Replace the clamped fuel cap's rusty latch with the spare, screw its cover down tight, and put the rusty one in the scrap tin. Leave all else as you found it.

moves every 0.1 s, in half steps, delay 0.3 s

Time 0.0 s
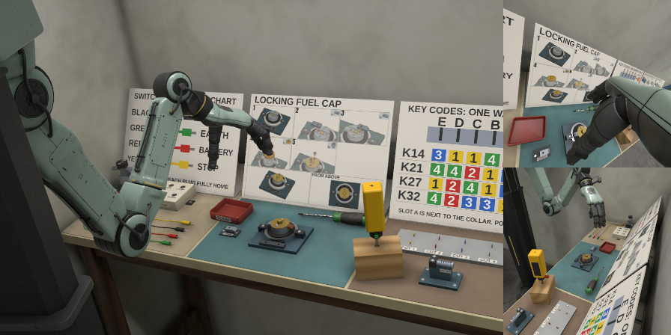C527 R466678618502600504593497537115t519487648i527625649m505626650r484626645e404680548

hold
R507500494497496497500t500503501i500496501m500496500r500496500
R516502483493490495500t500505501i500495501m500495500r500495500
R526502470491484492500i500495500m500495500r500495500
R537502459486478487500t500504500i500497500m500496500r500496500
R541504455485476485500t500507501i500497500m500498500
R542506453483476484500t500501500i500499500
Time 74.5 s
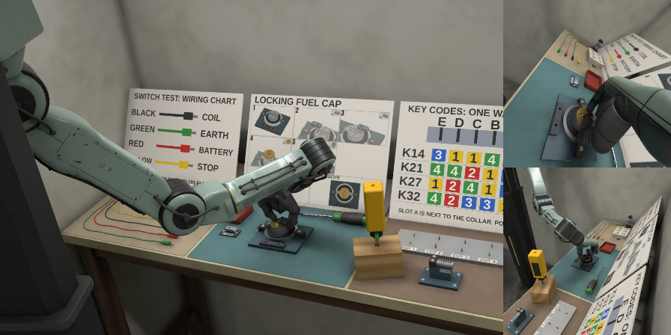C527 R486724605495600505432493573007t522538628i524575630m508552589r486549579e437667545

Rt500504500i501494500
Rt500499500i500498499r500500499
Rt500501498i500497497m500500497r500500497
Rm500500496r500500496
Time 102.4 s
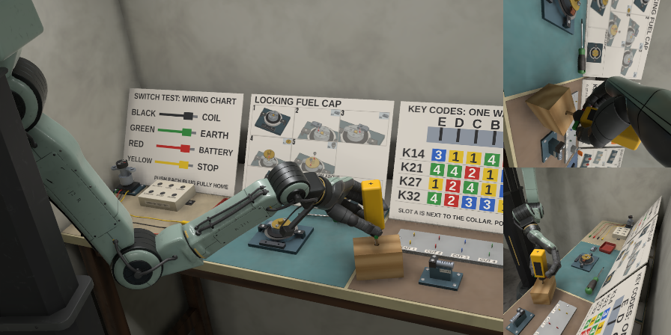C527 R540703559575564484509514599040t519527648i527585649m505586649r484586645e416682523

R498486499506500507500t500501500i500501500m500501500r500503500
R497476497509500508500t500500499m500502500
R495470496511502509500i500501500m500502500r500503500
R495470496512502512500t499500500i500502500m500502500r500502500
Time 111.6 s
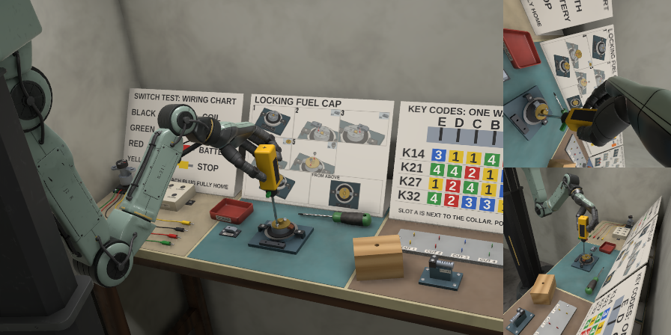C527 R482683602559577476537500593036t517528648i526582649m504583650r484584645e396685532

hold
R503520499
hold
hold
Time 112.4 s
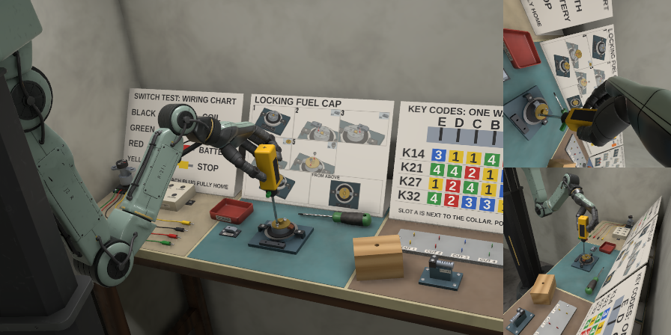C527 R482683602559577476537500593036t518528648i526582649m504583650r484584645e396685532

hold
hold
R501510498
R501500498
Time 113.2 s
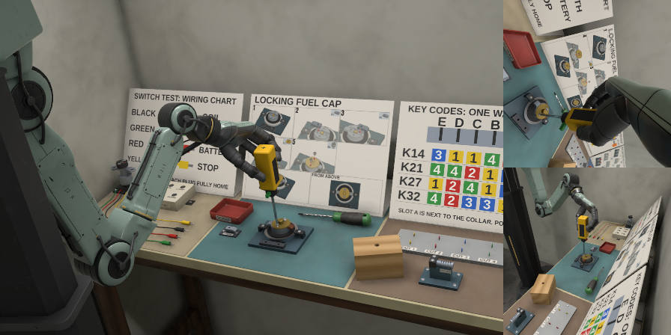C527 R482682602559577476537501593036t519528649i527583650m505583650r484583645e396685533

R498486499
hold
hold
R500498500t500536488i500480494
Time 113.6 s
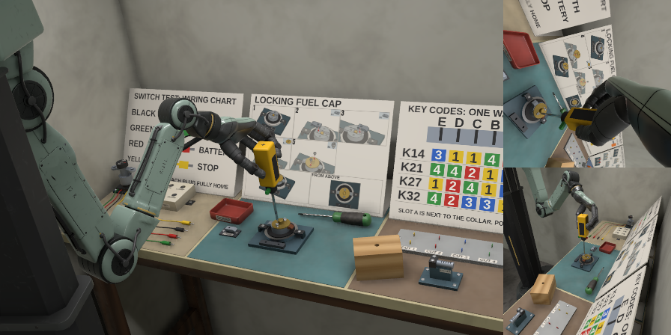C527 R482679601558578476537501593036t521528649i527583650m505583650r484582645e398685534

hold
hold
hold
R511486490
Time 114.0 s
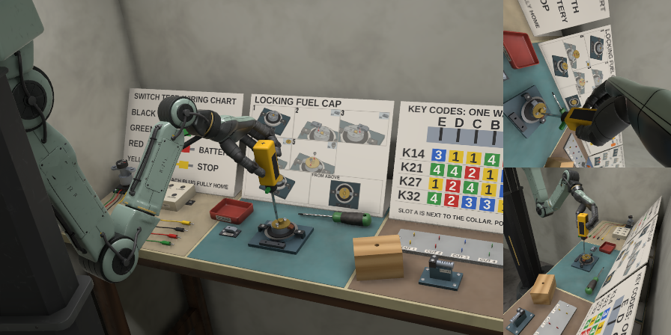C527 R482679601558578476537501593036t520528649i527583650m505583650r484582645e398684534

R527472477500496500500
R550464460500492500500
R564464447500490500500t499536488
R572464439499490502500
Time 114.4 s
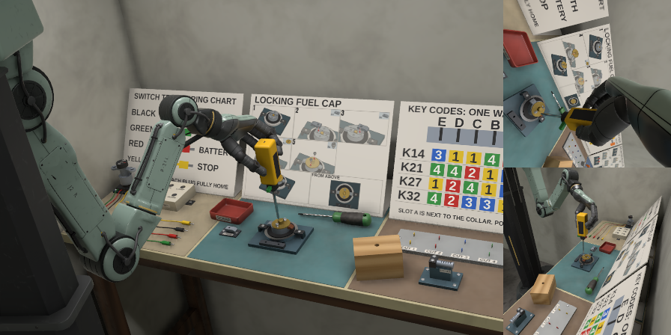C527 R484677600558577476537501593036t520528649i527583650m505583650r484582645e398684535

R574464438500490500500
R574470438498488499500
R575480437498488499500
R577490437498488499500
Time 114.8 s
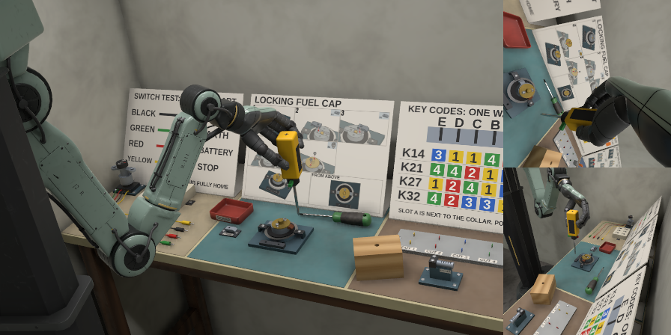C527 R496671590559578480530502595036t519528649i527583650m505583650r484583645e408682535

R578500436498488499500
R578508436500490500500
R577512437500490500500
R574514440498488499500
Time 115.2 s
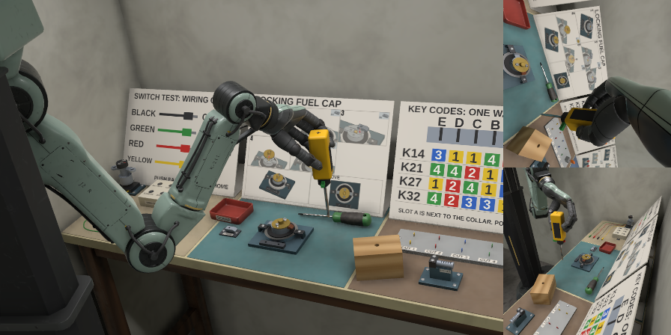C527 R514666577561578485521502598036t519528649i527583650m505583650r484583645e420679532

R565516445498490499500t499535488
R544520463500494500500
R522524479500496500500
R506514492
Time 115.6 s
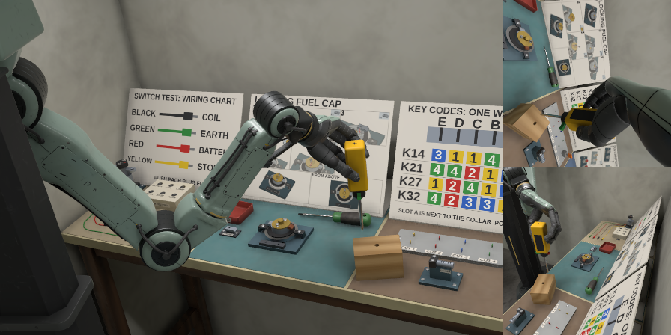C527 R531669564562578490512503599036t519528649i527583650m505583650r484583645e431675526

hold
hold
hold
hold
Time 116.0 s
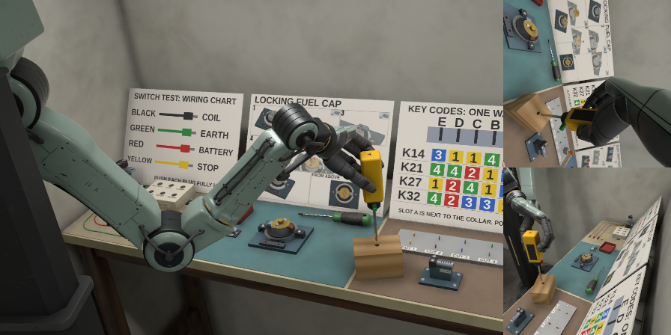C527 R538674558562578493508503600036t519528649i527583650m505583650r484583645e434674523

hold
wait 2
R497510501503502499500
R497522501t498535488
R497532501
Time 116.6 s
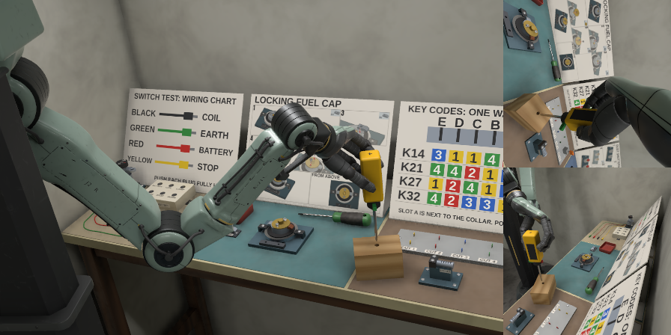C527 R538674558562578492508503600036t519528649i527583650m505583650r484583645e434674523

R498536499
R498548499
R498560499
R498552499
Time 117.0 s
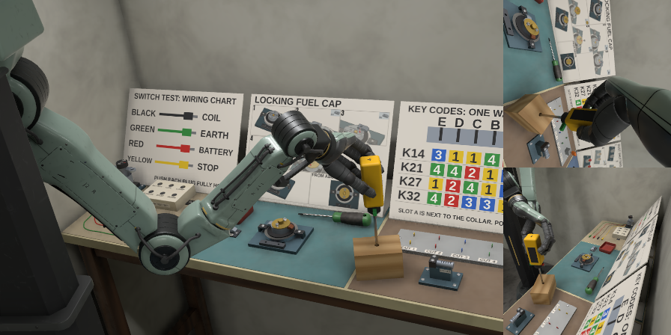C527 R538678558562578493509502600036t518528648i527583650m505583650r484583645e431675523

R498536499
R498516499
hold
hold
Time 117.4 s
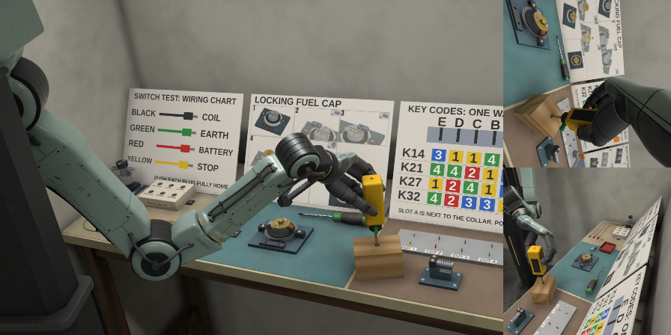C527 R538690558562578493509502600036t518528648i527583649m505583650r484583645e426678522

R500498500
R500500500t499527492i500485496m501491497r501497499
Rt499509498i500495499m500497499r500499500
R498500499t500499500i500501500m499500500r500501500
Rm500501500
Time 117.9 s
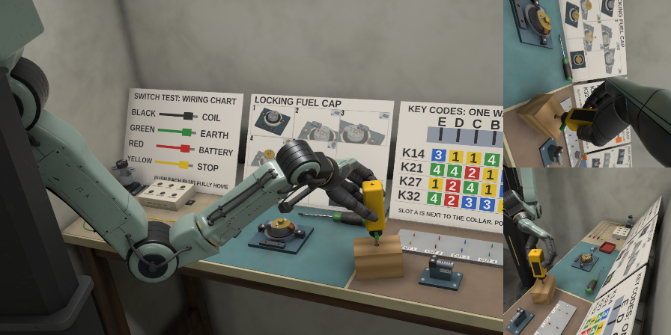C527 R538693558562578493509502600036t518528648i527583649m505583650r484583645e425678522

R498500499i500501500m500501500r500501500
Rt499500500i500501500m500501500r500501500
Rt499498500i500503500m500503500r500503500
Rt500494500i500507500m500507500r500506500
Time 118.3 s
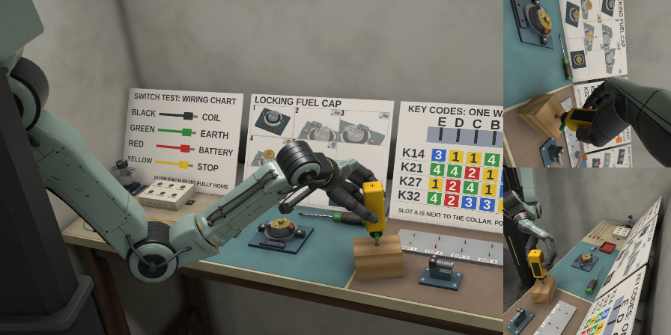C527 R538693558562578493509502600040t518525649i527584650m505585650r484585645e425678522

R497500501t501491500i500510500m500509500r500509500
R488488502t501491500i500511500m501510500r500511500
R479474504t501491500i500511500m501510500r500511500
R468460504t501490500i500511500m500510500r500511500
R461452505t501490500i500511500m500510500r500511500
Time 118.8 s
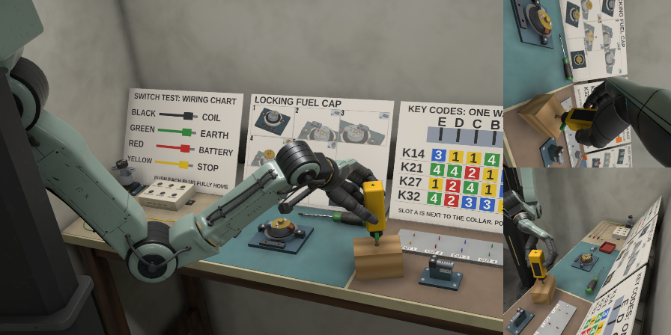C527 R538693558562578493509502600053t518520649i527592650m504592650r484591645e425678522

R458448506t500489500i500510500m500511500r500511500
R461448505t500489500i500510500m500511500r500511500
R471460503
R481474503i500503500
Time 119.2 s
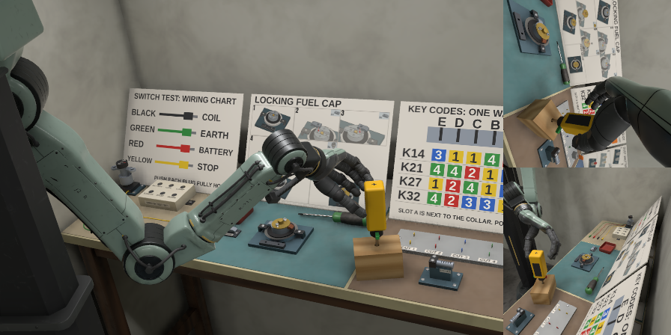C527 R532686559563578493509502600075t519510649i527605650m505603650r484604646e422679522

R491486501
hold
R500500500
hold
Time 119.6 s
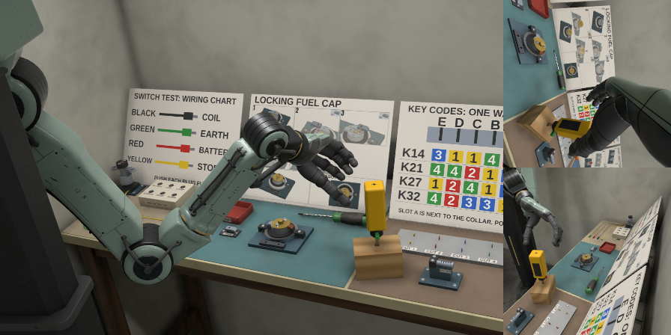C527 R524676560563578493509502600100t519497649i527616650m505615650r484616646e422679523

hold
Rt500499500i499501500m500493499r500498500
Rt500496500i496504500m500467490r500478497
Rt500493499i494507499m501449470r501445478
Rt500492499i494507499m503450447r502438448
Rr502461442
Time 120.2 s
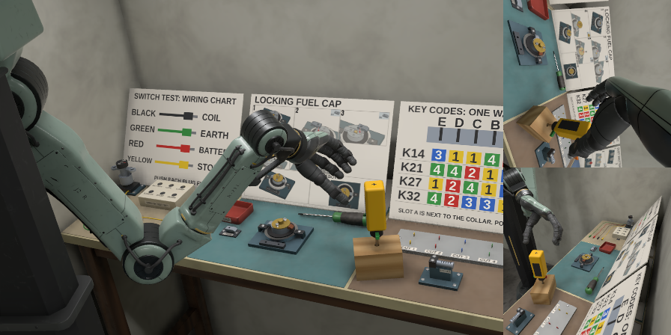C527 R524675560562578493509502600100t519497649i527616650m505614650r484616646e422679523

Rr502488464
Rm500497492r501498488
Rm500500494r500500494
hold
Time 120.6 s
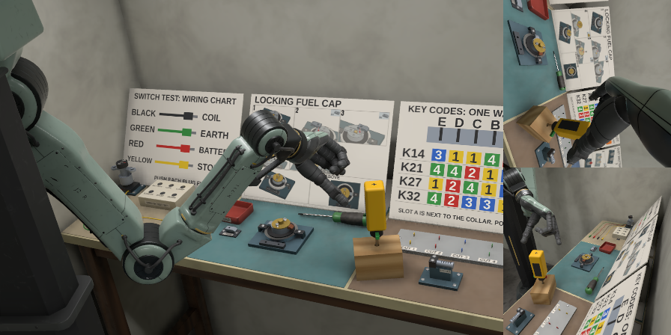C527 R524675560562578493509502600083t519488648i520625649m508554600r486549596e422679523

Rr500501497
R496504505501498503500t500507501i499497501
R486512518501494507500t500511501i499493501
R476522531499488513500t500512501i500491501
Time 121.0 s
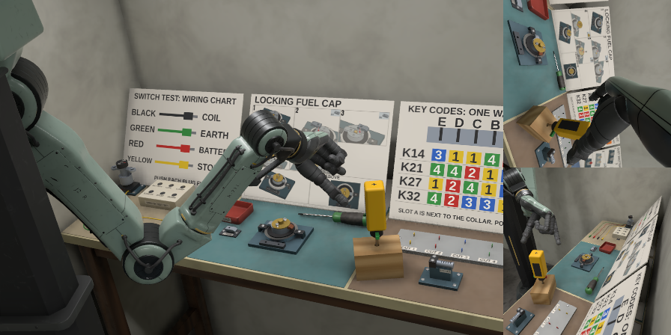C527 R524675560562578493509502600082t519487648i520624649m508553590r486548580e422679523

R467534542496482520500t500511500i500491500
R461540551496478524500t500510500i500496498
R459542554498476525500t500510499
R459542554498476525500t500510495i500497499
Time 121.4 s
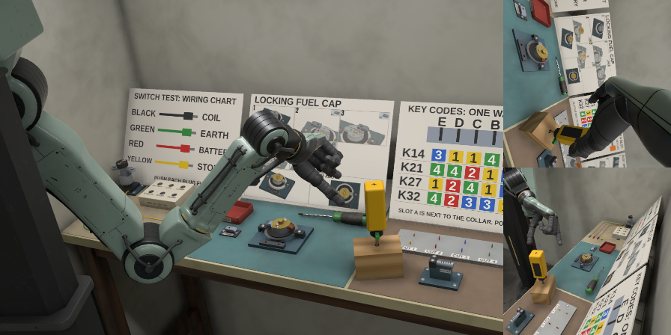C527 R521678563558581496504502600066t519498649i519613652m508553590r487548580e422679524

R457538553498476525500t501511487i500494500
R457536555500476526500t502510483i500491496
R458536556500476526500i500490490
R459538554498476525500t501506492i501490485
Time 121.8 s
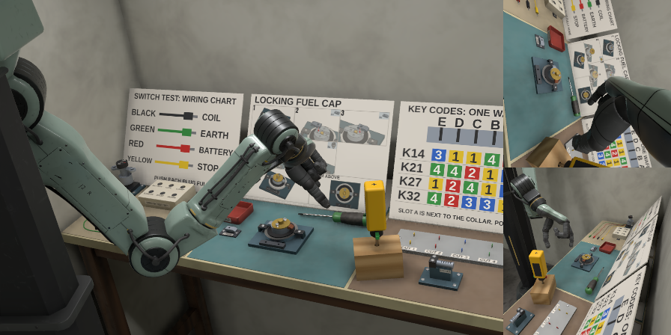C527 R511688575543590502486505599050t519512647i519608650m508553590r487548580e425678527

R459542554498476525500t501508497i502491485
R458546556498476525500t500510498i502491491
R460548557498476525500t500506499i501491496
R462550553499478523500t500504500i501494499
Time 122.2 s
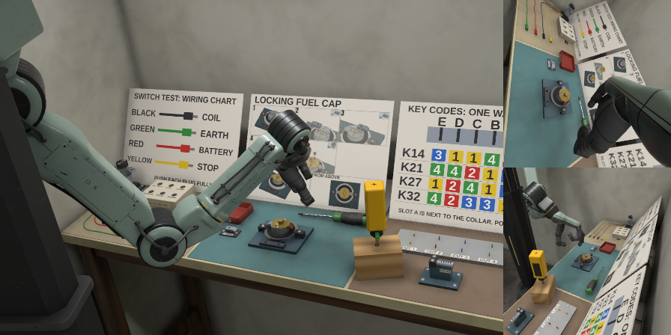C527 R502695586527596506470502595034t522522631i520596642m508553590r487548580e428675532

R464554548499480522500i501495500
R472554536499486517500t501500500i501495500
R488546519t501500500
R496532505501498503500t500502500
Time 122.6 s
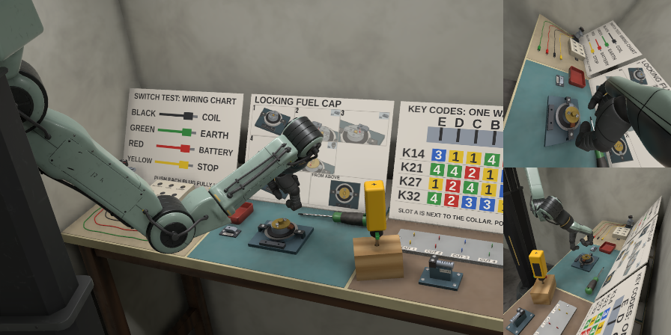C527 R491708600504600506451497587017t522531628i523583630m508553590r487548580e432672538

R498514499t500501499i500497499m500500499r500500499
Rt499500500i499500500m500499500r500500499
Ri500499500r500500501
Rt500501500i500501500r500500501
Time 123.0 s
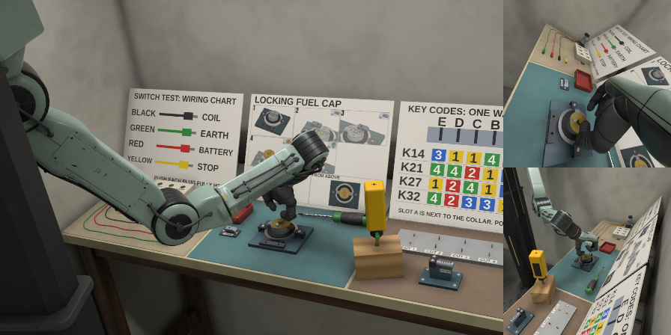C527 R487718605496600506445493583014t523533629i524578630m508553590r487548580e433671541

hold
Rt500501500i500501500m500501500
hold
R500500500
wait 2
R503514499t500502500i500498500
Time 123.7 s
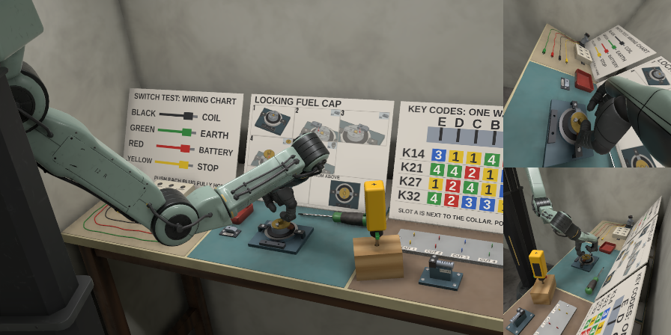C527 R487718605496600506445493584012t522534629i523578630m508553590r487548580e433671541

R503528499t500503499i500497499m500500499r500500499
R500528500498500499500t500501500i500499500m500499500
R500520500t500501500i500498500
R500512500t501505498i501495498m500500497r500500497
Rt500499500i500500501m500501500r500500501
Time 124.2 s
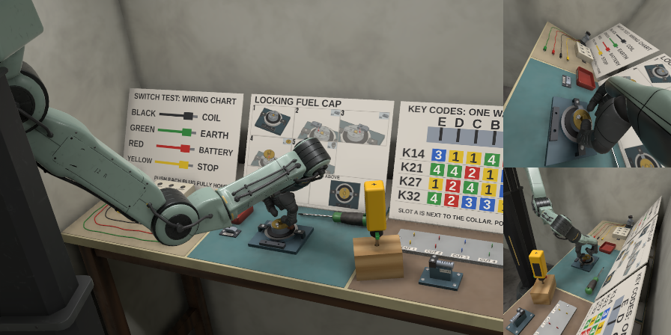C527 R487722605496600506446493584009t522536628i524576630m508553589r487548580e433671541

Rt500499501r500500501
Rm500500502
Rt500500501i500498500
Rt500503501i501495500
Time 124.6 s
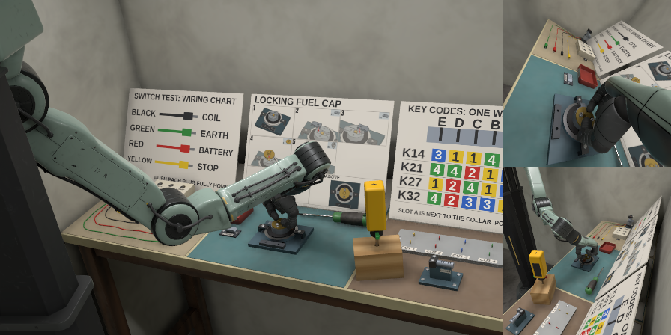C527 R487724605496600505445494584007t522538628i524575630m508553588r487548579e433671541

Rt500504500i501495500
Rt500504500i501495500
Ri500495500
Rt500498500i500499499
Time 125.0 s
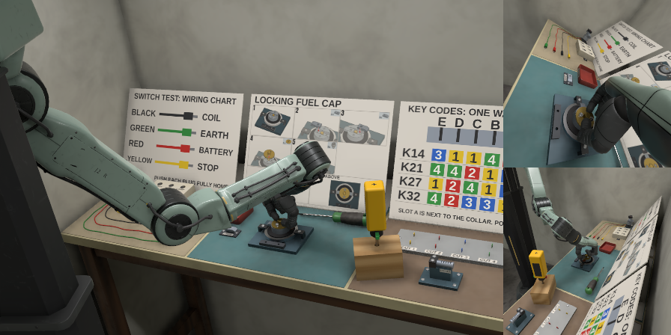C527 R487724605496600505445494584005t522539629i524573631m508552589r487548579e433671541

Rt500500499i500498498m500500498r500500498
Rt500501498i500498498m500499496r500500496
Rt500503499i500496499
Rm500500496r500500496
Rm500500496r500500497
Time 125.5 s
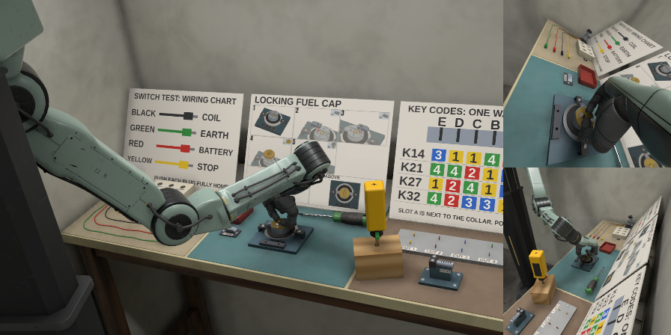C527 R487724605496600505445494584003t522540628i524570631m508552589r487548579e433671541

Rt501503499m500500496r500500497
Rm500500496r500501497
Rm500501497
R500494500
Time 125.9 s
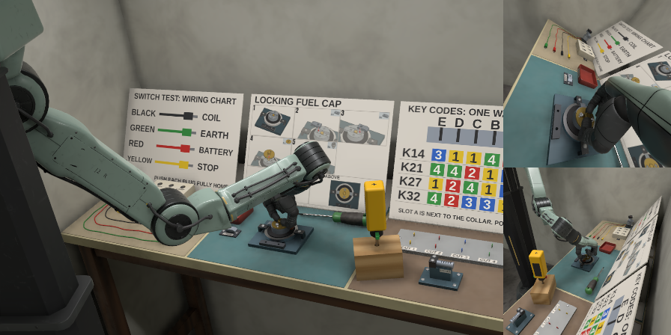C527 R487724605496600505445494584002t522540628i524569631m508552584r487548574e433671541

R500488500m500501499r500501499
R500486500
R498488499
R498492499
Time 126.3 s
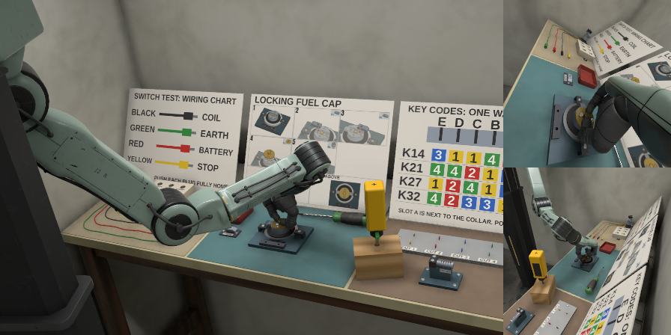C527 R487724605496600505445494584002t523540628i524569631m508553580r487549571e433671541

hold
hold
hold
hold
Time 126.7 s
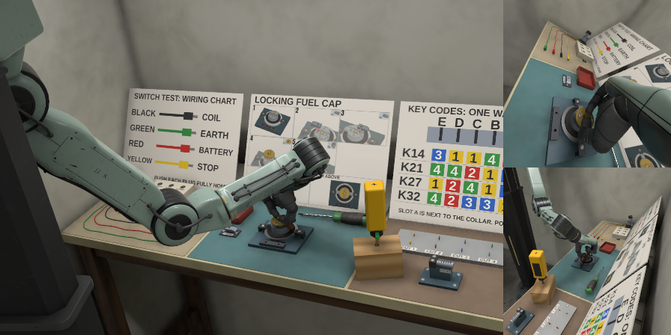C527 R487721605496600505445494584002t523540628i524569631m508553579r487550570e433671541

R495496491500506500500
R488492477500514500500
R479496463500522500500
R473500451500530500500
R471504446500534500500
R470508448500534500500
